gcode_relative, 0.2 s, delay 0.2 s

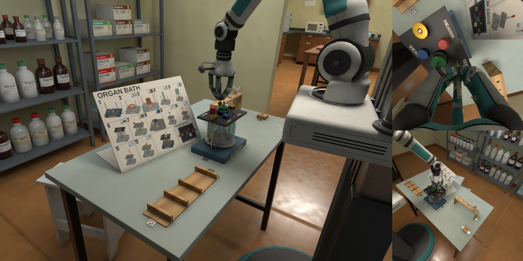R 465 -152 223, 0 0 -100, 3 -100 0, 2, tips 0 -9 147, 9 -2 147, 4 8 149, -6 7 147, -9 -3 147. Base. Camera 117 830 552, 38 -82 -43, -90 -44 5

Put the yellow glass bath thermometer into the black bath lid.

G91 G1 X-0.6 Y0.2 Z-5.3 A0.0 B0.0 C0.0 S0.0
M100 (ring) -1.0 1.4 0.5
